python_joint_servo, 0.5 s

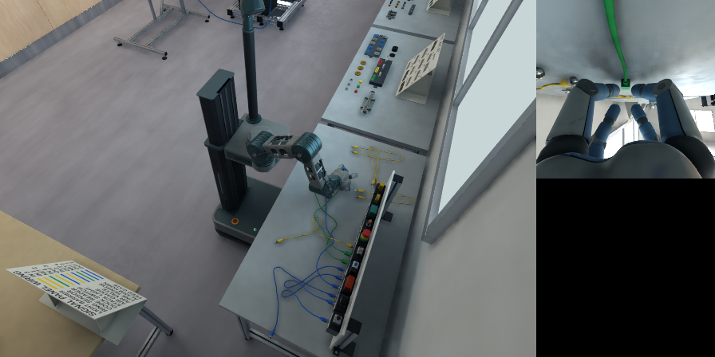R joints 59 -48 50 115 -54 5 -120, 538 49 39, 23 77 -59, -55 61 57, 34, tips 0 -26 158, 26 0 158, 0 27 158, -27 0 158. Torso joints 579. Base. Camera 587 -1026 1385, -25 54 -81, 91 42 -1
arm.servo_j([1.038, -0.831, 0.871, 1.999, -0.934, 0.091, -2.086])
arm.gripper.move(0.034)
arm.move_thumb(0.000, -0.026, 0.158)
arm.move_index(0.026, 0.000, 0.158)
arm.move_middle(0.000, 0.027, 0.158)
arm.move_ring(-0.027, 0.000, 0.158)
torso.move(0.579)
base.move(0.000, 0.000, 0.000)

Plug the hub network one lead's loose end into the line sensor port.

arm.servo_j([1.039, -0.824, 0.923, 1.983, -0.942, 0.070, -2.113])
arm.gripper.move(0.021)
arm.move_thumb(0.000, -0.019, 0.158)
arm.move_index(0.019, 0.000, 0.158)
arm.move_middle(0.000, 0.020, 0.158)
arm.move_ring(-0.020, 0.000, 0.158)
